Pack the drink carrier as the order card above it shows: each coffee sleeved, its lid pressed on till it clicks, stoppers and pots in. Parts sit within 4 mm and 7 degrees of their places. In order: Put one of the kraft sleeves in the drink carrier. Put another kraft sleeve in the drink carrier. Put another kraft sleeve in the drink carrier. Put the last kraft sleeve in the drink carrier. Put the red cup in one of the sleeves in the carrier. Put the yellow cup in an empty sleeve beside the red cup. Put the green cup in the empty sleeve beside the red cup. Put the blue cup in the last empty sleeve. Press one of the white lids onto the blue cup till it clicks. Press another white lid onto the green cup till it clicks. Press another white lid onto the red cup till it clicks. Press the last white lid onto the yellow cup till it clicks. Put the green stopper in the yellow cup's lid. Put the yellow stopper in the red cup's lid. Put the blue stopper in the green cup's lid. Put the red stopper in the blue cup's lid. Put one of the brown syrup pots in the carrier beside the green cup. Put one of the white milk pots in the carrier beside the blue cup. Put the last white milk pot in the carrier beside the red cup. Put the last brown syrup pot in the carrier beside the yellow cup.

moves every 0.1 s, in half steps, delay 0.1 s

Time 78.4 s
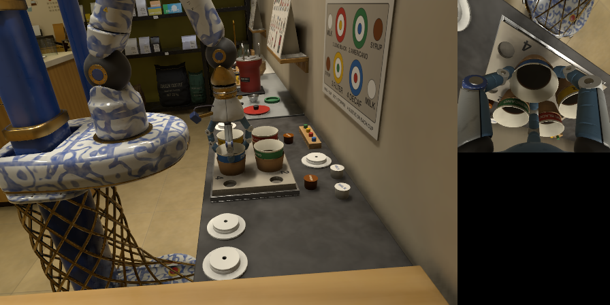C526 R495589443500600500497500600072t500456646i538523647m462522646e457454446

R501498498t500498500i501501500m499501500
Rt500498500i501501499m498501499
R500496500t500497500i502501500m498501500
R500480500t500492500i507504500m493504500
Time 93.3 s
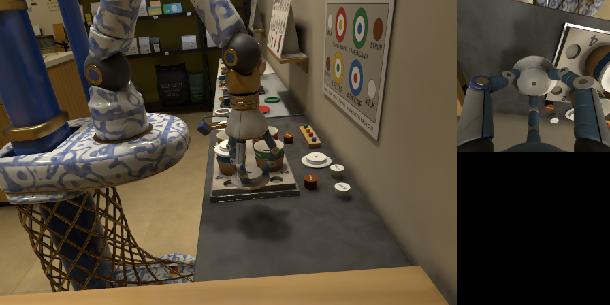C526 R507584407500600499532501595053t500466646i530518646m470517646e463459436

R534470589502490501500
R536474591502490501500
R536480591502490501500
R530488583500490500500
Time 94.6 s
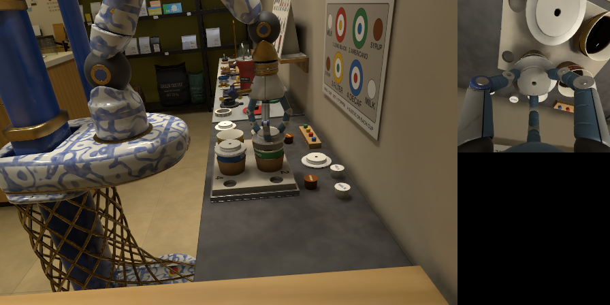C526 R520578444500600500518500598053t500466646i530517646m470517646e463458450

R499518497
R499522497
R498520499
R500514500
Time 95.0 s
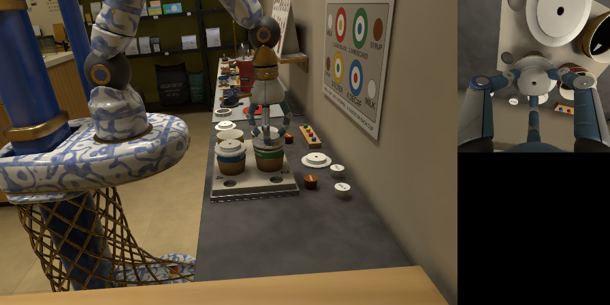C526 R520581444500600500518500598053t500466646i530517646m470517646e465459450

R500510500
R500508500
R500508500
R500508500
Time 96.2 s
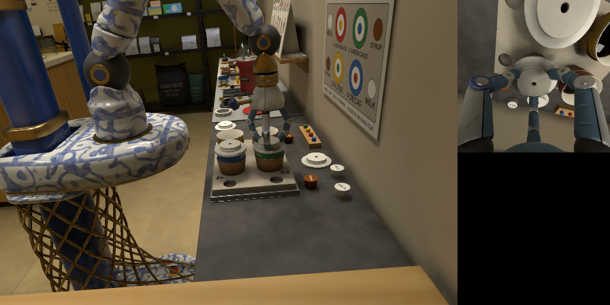C526 R520584444500600500518499598052t500466646i530517646m470517645e467460450

R500496500
hold
hold
R501498498t500507498i490494497m510495497
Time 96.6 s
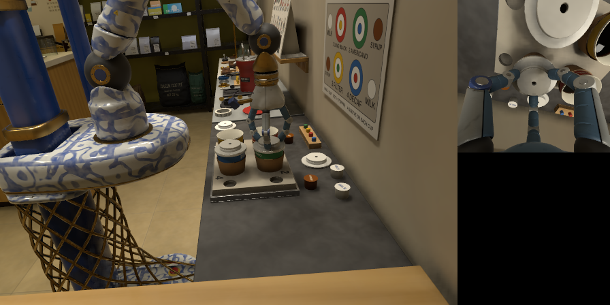C526 R520584444500600500518500598053t500466646i530517646m470517646e467460450

Rt500503499i497498499m503498499
R500498500t500499500i501500500m499500500
R500494500t500499500i501501500m499501500
R500482500t500498500i501501500m499501500
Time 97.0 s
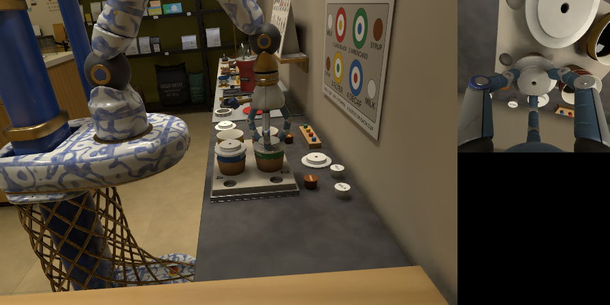C526 R521584444500600500518500598055t500465646i531518646m469517646e467460450

R500468500t500498500i502501500m498501500
R505464504t500495500i504502500m496502500
R514468507500498500500t500495500i504502500m496503500
R529480513500492500500e508504513
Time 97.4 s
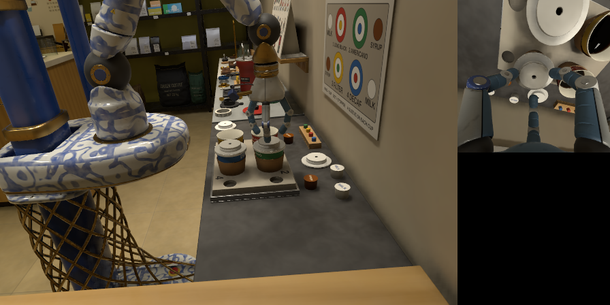C526 R521578444500600500518500598060t500462646i533519646m467518646e463458450

R544494520499488502500e527514514
R558510529499484502500m499501501
R567522532500480500500
R569538533501478498500
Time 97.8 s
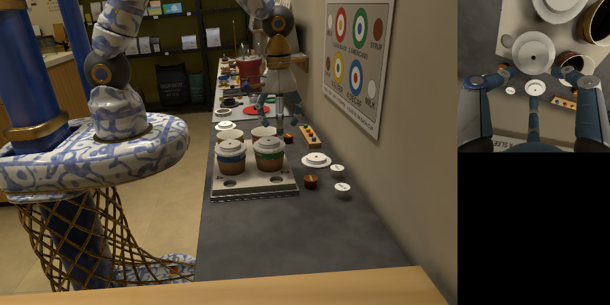C526 R530576448499600500510500600066t500459646i535520646m464521646e469461452

R567552532501476498500
R566562530501476498500
R564566529501480498500
R556564526501484498500
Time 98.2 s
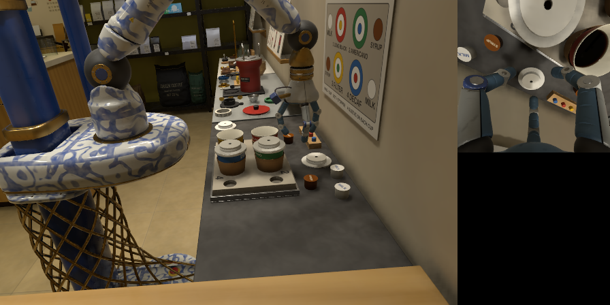C526 R545587456499600500492500600067t500459646i535520646m464521647e483473454

R547560523499488497500
R531548515499492496500
R516534508501496496500
R506518502
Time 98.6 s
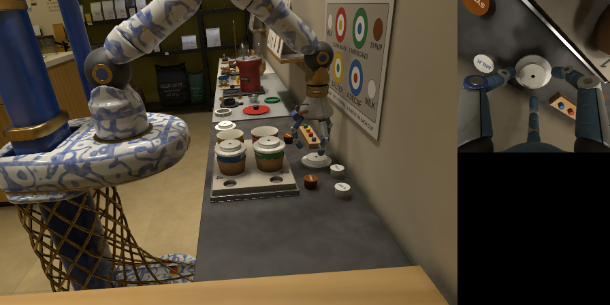C526 R556600461499600500482500598067t500459646i536520646m464521647e493486456

hold
hold
hold
hold
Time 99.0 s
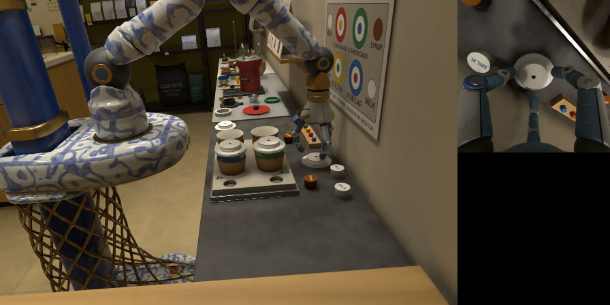C526 R556602461500600500482500598067t500459646i536520646m464521647e494487456

R500512500
R500526500
R502526501
R500516500
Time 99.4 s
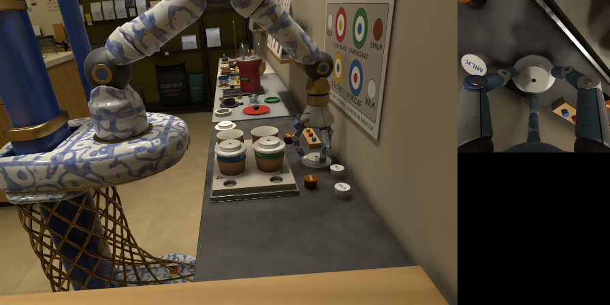C526 R556606461500600500482500598067t500459646i536520646m464521647e495489456

R498508499
hold
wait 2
Rt500504501i496498501m505497500
hold
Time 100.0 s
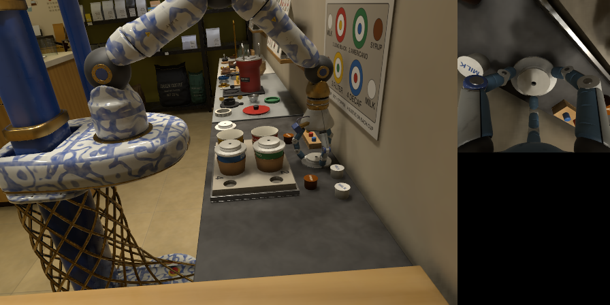C526 R556607461500600500482500598067t500459646i536520646m464521647e496491456

Rt500504500i496498500
Rt500505500i495497500m505497500
Rt500506500i495497500m505497500
Rm505497500
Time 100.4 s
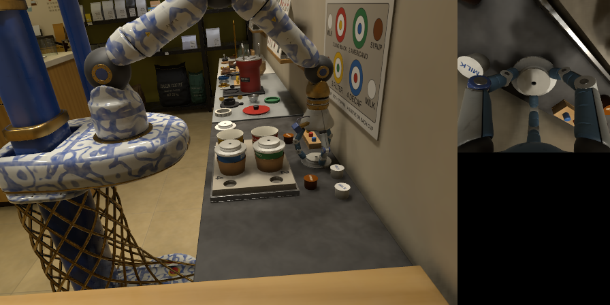C526 R556607461500600500482500598057t500463647i531518647m469518647e496491456

Rt500502499i497498499m503498499
Rt500506498i492495497m509495497
Rt500510497i486492495m514492495
Rt500512497i485492495m515492495
R498490499i486492495m514492495
R496476501
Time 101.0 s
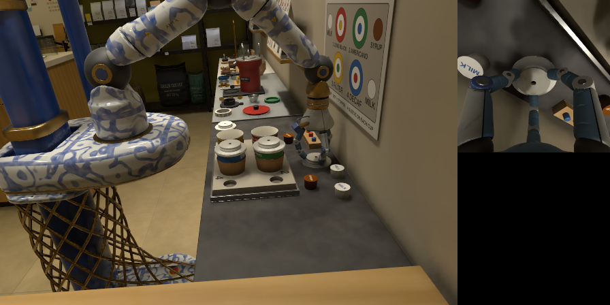C526 R556607461500600500482500598051t500466647i529517646m471517647e496491456

R487456502
R476436507
R462422510e454438511
R454418511
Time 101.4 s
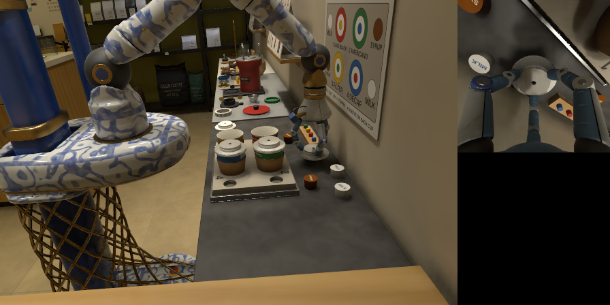C526 R553598462501600500482500598051t500466647i529517646m471517647e491483456

R447422513
R438430514
R428446519
R419462520
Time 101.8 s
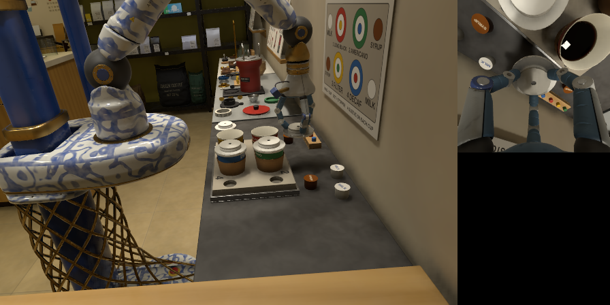C526 R542581464501600500482500598051t500466647i529517646m471517647e477468457

R419478520
R426492518
R444504514
R467510510
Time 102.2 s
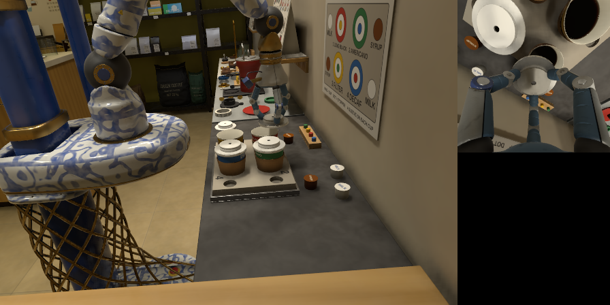C526 R524576468501600500482500598051t500466647i529517646m471517647e464459458

R483510505
hold
hold
hold
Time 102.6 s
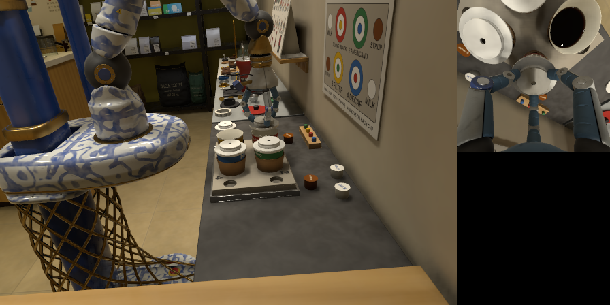C526 R519577469500600500482500598051t500466647i529517646m471517647e462458458

hold
hold
R501510498
R501518498
R502520501
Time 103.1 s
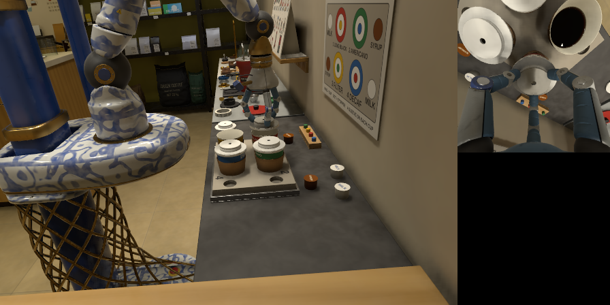C526 R519578469500600500482500598051t500466647i529517646m471517647e463458458

R500518500
R500514500
R500510500
R500508500
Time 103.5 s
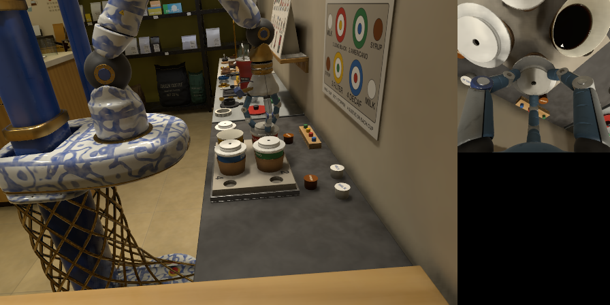C526 R520582469500600500482500598051t500466647i529517646m471517647e466460459

R500508500
R498508499
R499512497
R501514498
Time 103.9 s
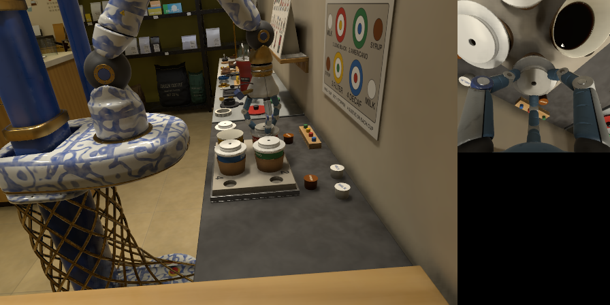C526 R520583469500600500482500598051t500467647i529517646m471517646e466460459

R500516500
R500518500
hold
R501510498
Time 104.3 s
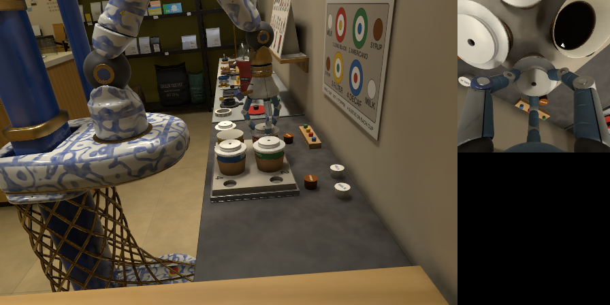C526 R520584469501600500482500598051t500467646i529517646m471517646e467460459

R499504497
R499500497
R501498498
R500498500
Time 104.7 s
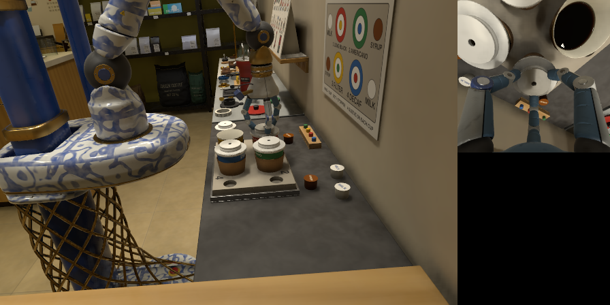C526 R520584469500600500482500598051t500467646i529517646m471517646e466460459

hold
hold
Rt500508498i490494497m511494497
Rt500503499i496498499m504498499
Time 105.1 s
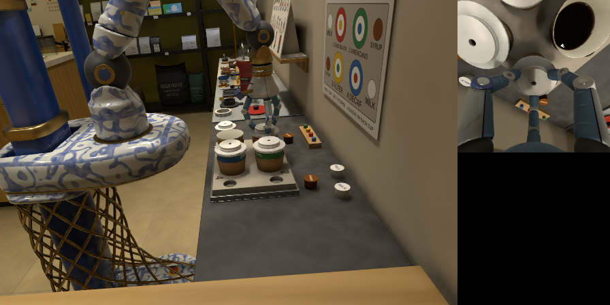C526 R520584469500600500482500598051t500467647i529517646m471517646e466460459

Rt500499500i501500500m499500500
Rt500499500i501501500m499501500
Rt500498500i502501500m499501500
Rt500498500i502501500m498501500
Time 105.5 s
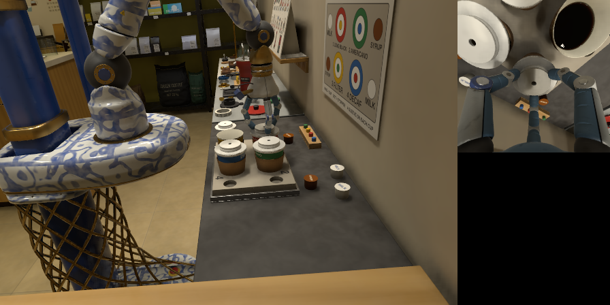C526 R520583469500600500482500598054t500465647i530518646m470518646e466460459

Rt500494500i505502500m495502500
Rt500494500i505502500m494503500
Rm496502500
hold
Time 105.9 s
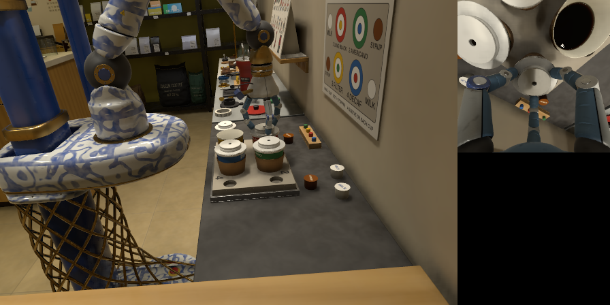C526 R520583469500600500482500598063t500460647i534520646m466520646e466460459

R500498500t500499500
hold
R500496500
R500482500
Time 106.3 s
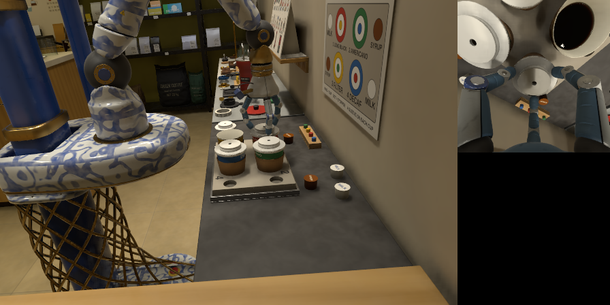C526 R520583469500600500482500598067t500458647i536521646m464521646e466460459

R500470500
R495466507
R491470520
R483480541
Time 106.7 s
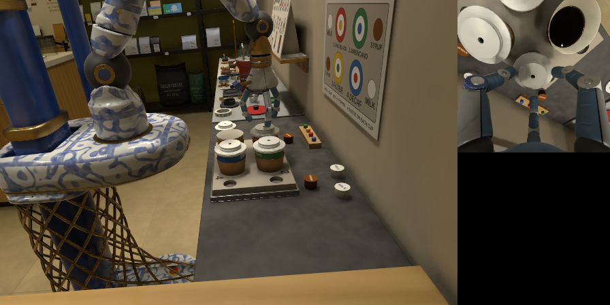C526 R519577471500600500482500598067t500458647i536521646m464521646e462458458

R474492561
R468502580
R462512588
R460520590
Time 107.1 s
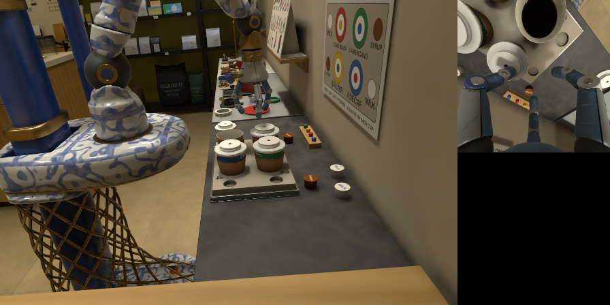C526 R513576485500600500482500598067t500458647i536521646m464521646e459456463

R462526588e502510547
R462530588
R463532587
R464534585
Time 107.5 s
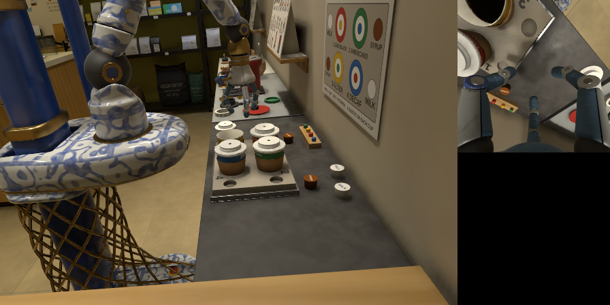C526 R504582505500600499482501598067t500458647i536521646m464521646e459459473

R463534587
R465534587
R465534587
R463534587
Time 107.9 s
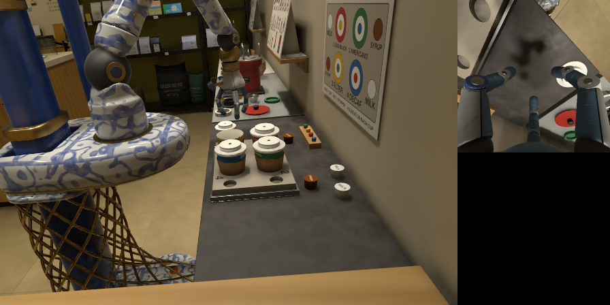C526 R496590525500600499482501598067t500458647i536521646m464521646e460464485

R462534584
R466536577
R472536567
R480530546
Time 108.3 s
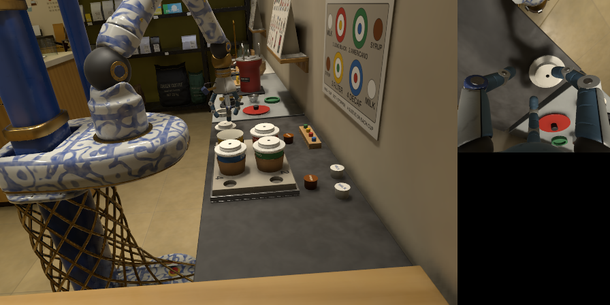C526 R488598543500600499482501598067t500458647i536521646m464521646e459472498

R489522526
R494512511
R499504502
hold
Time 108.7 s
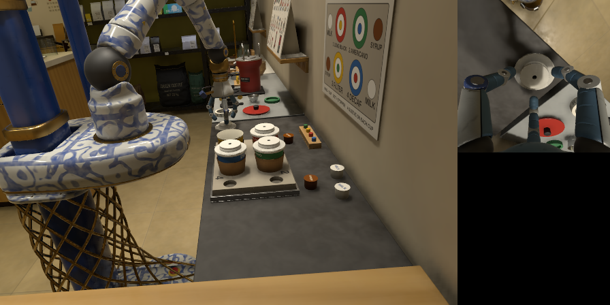C526 R485602548500600500482500598067t500458647i536521646m464521646e459477503

hold
hold
R500512500
R499524502
R499524502
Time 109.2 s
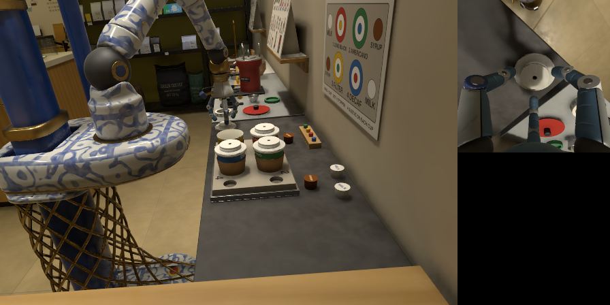C526 R485603548500600500482500598067t500458647i536521646m464521646e459478504

R500516500
R501508498
hold
R500500500
